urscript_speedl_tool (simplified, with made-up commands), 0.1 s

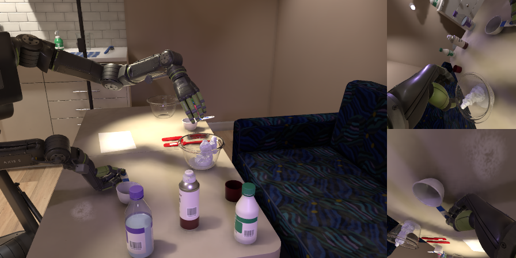R -231 504 887, 74 17 66, -15 99 -9, 0, tips 14 40 125, 20 53 125, 4 53 125, -13 49 121, -28 51 109. L -3 366 1035, 40 92 -4, -13 9 99, 44, tips 15 -17 124, 21 -76 125, 4 -76 126, -13 -77 121, -28 -78 109. Camera 1292, 0 37 93, 100 0 0

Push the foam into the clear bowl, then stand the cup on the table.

right: speedl(in_tool([0.000, 0.005, 0.001, -0.01, -0.02, 0.03]), a=5)
right: rq_move(255)
right: set_thumb([0.000, 0.000, 0.000])
right: set_index([0.006, 0.016, 0.005])
right: set_middle([0.000, 0.000, 0.000])
right: set_ring([0.000, 0.000, 0.000])
right: set_little([0.000, 0.000, 0.000])
left: speedl(in_tool([0.008, 0.001, -0.080, 0.00, 0.00, 0.00]), a=5)
left: rq_move(139)
left: set_thumb([0.000, 0.000, 0.000])
left: set_index([0.000, 0.000, 0.000])
left: set_middle([0.000, 0.000, 0.000])
left: set_ring([0.000, 0.000, 0.000])
left: set_little([0.000, 0.000, 0.000])
